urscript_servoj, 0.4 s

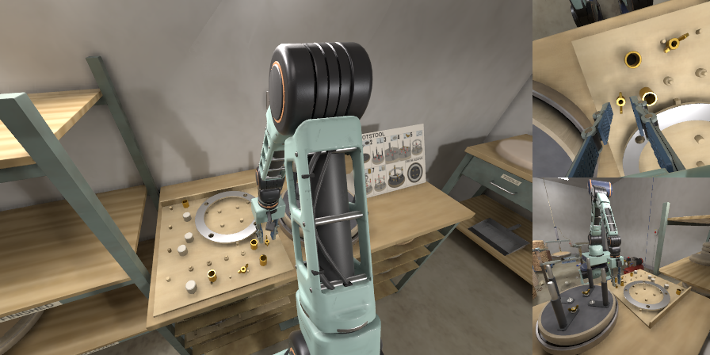R joints 6 25 0 123 1 28 -8, 441 -40 55, 5 0 -100, -2 100 0, 35. Torso joints 350. Base. Camera 2 108 679, 75 -25 -61, -31 -95 0
servoj([0.0969, 0.4437, -0.0058, 2.1490, 0.0221, 0.4944, -0.1373])
rq_move(190)
set_torso([0.350])
set_base([0.000, 0.000, 0.0000])

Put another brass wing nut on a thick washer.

servoj([0.0962, 0.4933, -0.0069, 2.1527, 0.0254, 0.4410, -0.1318])
set_base([0.000, 0.000, 0.0003])
